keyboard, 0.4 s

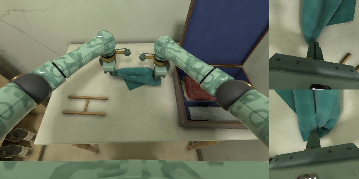R 116 551 414, 0 100 0, 1 0 100, 0. L -113 532 435, 0 100 8, -1 8 -100, 2. Base. Head 0 58. Camera 567, 0 85 53, 100 0 0

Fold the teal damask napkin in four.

R> r11 i1 z27 L> z2
